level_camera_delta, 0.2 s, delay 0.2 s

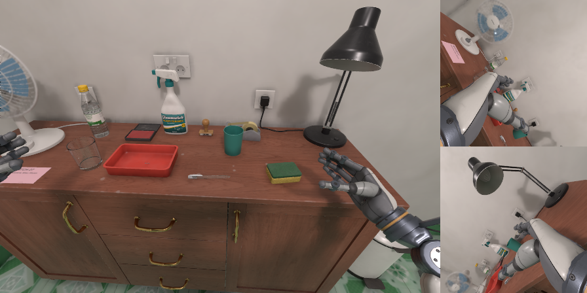R 243 285 332, -89 -17 43, 44 -4 90, 96, tips 15 -12 123, 21 106 124, 4 106 125, -13 107 122, -28 104 102. L -344 183 252, 70 -17 69, 70 -6 -72, 96, tips 15 12 123, 21 -106 124, 4 -106 125, -13 -107 122, -28 -104 102. Camera 433, 0 57 83, 100 0 0

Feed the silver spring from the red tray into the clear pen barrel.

R500521500 L500521500
